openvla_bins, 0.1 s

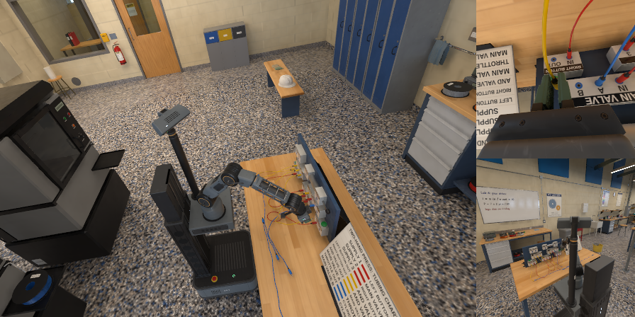R 376 332 1301, 53 60 60, -14 -64 76, 12. Base. Camera 1327, -15 -74 -65

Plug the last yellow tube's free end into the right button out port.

132 143 139 128 130 129 1 128 128 128
